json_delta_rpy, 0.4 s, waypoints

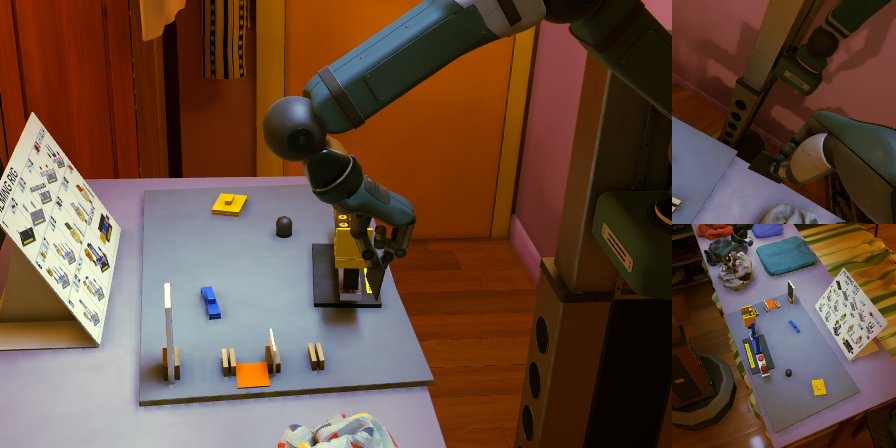R 97 -447 260, -15 1 -99, 7 100 0, 0, tips 15 39 124, 17 51 125, 7 45 63. Base. Camera 1186 -639 885, -88 11 -46, 10 99 4

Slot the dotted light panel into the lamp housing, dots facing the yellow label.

{"arm": {"position": {"x": -0.5, "y": -0.3, "z": 0.0}, "rotation": {"roll": -0.1, "pitch": 0.0, "yaw": 0.0}, "thumb": {"thumb_x": 1.9, "thumb_y": 11.7, "thumb_z": -4.0}, "index": {"index_x": 1.3, "index_y": -8.3, "index_z": -3.1}, "middle": {"middle_x": 0.0, "middle_y": 0.0, "middle_z": -0.2}}, "base": {"forward": -10.3, "left": 0.0, "turn_left": 0.0}}
